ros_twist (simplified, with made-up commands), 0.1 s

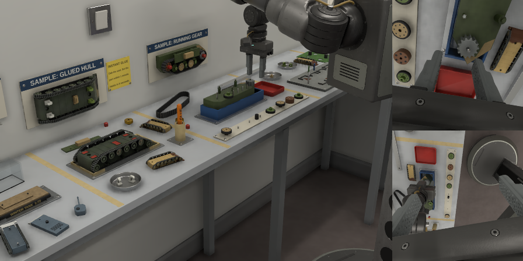R 456 -77 507, 0 0 -100, -79 -61 0, 110. L 530 138 109, 0 0 -100, 95 33 0, 43. Base. Camera -904 1157 694, 80 -43 -42, -48 -88 -2

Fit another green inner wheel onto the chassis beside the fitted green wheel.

right_twist: {linear: {x: 0.000, y: 0.000, z: 0.000}, angular: {x: 0.00, y: 0.00, z: 0.00}}
right_gripper: {position: 0.110}
left_twist: {linear: {x: -0.083, y: -0.201, z: -0.054}, angular: {x: 0.00, y: 0.00, z: 0.00}}
left_gripper: {position: 0.043}
cmd_vel: {linear: {x: 0.000, y: 0.000}, angular: {z: 0.00}}
